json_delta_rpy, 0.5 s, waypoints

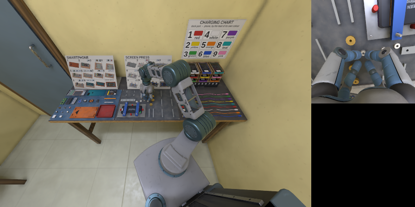R 562 -73 49, 0 0 -100, 98 20 0, 18, tips 0 -18 157, 18 0 157, 0 18 157, -18 0 157. Base. Head -27 52. Camera 7 129 718, 55 -28 -79, -45 -89 0

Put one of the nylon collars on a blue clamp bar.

{"arm": {"position": {"x": 1.1, "y": 0.6, "z": -32.0}, "rotation": {"roll": -0.1, "pitch": -0.1, "yaw": 0.0}, "thumb": {"thumb_x": 0.0, "thumb_y": -0.2, "thumb_z": 0.1}, "index": {"index_x": 0.4, "index_y": 0.0, "index_z": 0.2}, "middle": {"middle_x": 0.0, "middle_y": 0.4, "middle_z": 0.2}, "ring": {"ring_x": -0.4, "ring_y": 0.0, "ring_z": 0.2}}, "base": {"forward": 0.2, "left": 0.0, "turn_left": 0.0}}
